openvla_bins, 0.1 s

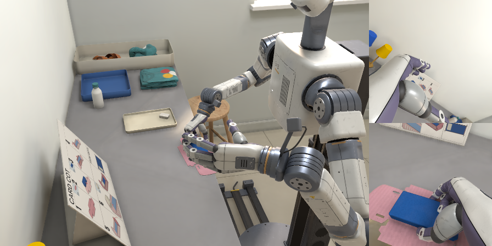R 55 100 1465, 18 98 11, -94 20 -27, 38, tips 15 10 124, 15 82 126, 6 44 71, -10 41 63, -21 39 57. L 57 19 798, -47 -48 75, 88 -29 37, 96, tips 15 12 123, 21 -106 124, 4 -106 125, -13 -107 122, -28 -104 102. Base. Camera 917, -2 -84 -55

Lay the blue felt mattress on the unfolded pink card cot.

128 129 129 128 128 128 91 128 128 128 128 128 128 128 128 128 128 128 128 128 128 128 128 128 128 128 128 128 255 128 128 128 128 128 128 128 128 128 128 128 128 128 128 128 128 128 128
